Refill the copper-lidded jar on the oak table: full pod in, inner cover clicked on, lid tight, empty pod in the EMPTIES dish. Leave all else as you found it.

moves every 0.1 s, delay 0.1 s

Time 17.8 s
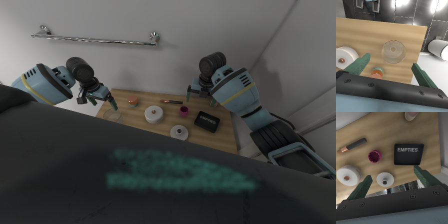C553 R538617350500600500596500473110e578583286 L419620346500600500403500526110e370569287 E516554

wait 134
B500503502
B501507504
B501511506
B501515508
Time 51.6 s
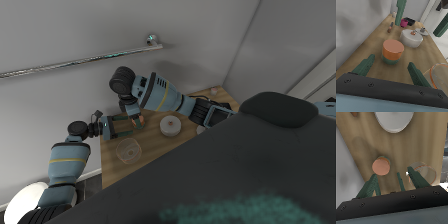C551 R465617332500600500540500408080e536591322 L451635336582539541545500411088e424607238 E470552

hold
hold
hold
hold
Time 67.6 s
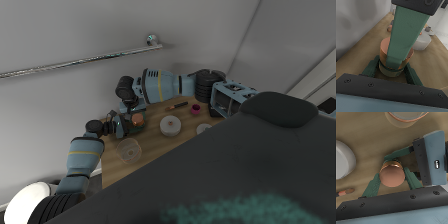C551 R461633341500600500405500470061e538569334 L462643342582539541545500411061e432605245 E470552

hold
hold
hold
R500495500
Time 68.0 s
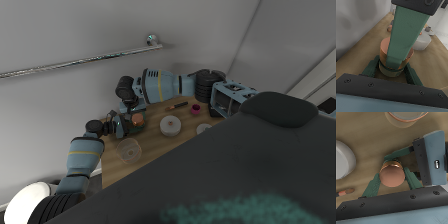C551 R461633341500600500405500470061e538569334 L462643342582539541545500411061e432605245 E470552

R500491500
R500485500e502490504
R501482497e503489505
R510483488500507500500e512493506
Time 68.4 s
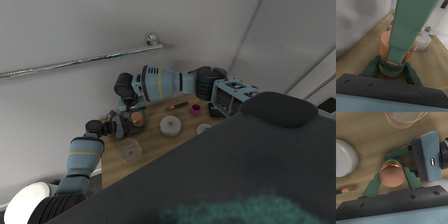C551 R462627340500600500405500470061e539565336 L462643342582539541545500411061e432605245 E470552

R520489477500514500500
R529501467500518500500
R532513462500519500500
R530524465499519500500
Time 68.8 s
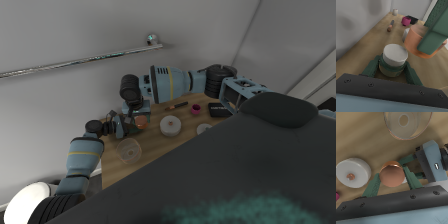C551 R473626328499600501400500494061e550568337 L462642342582539541545500411061e432605245 E470552

R525530471499520500500
R516530481500520499500
R507526490500519499500
R502518497500518500500
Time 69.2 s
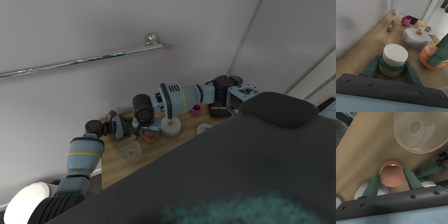C551 R480638319500600500403500523061e556576335 L462642342582539541545500411061e432605245 E470552

R501510500500517500500
R500503500500511500500
hold
hold
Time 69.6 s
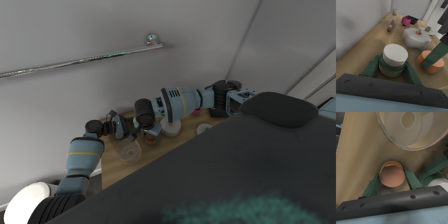C551 R480641319500600500408500538061e556579334 L462642342582539541545500411061e432605245 E470552

hold
hold
hold
hold
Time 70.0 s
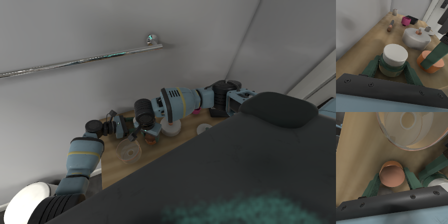C551 R480641319500600500408500538061e556579334 L462642342582539541545500411061e432605245 E470552

hold
hold
hold
hold
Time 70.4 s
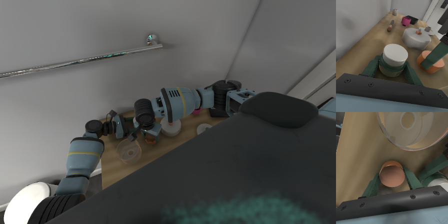C551 R480641319500600500408500538061e556579334 L462642342582539541545500411061e432605245 E470552

hold
hold
R500501500500500500514
hold
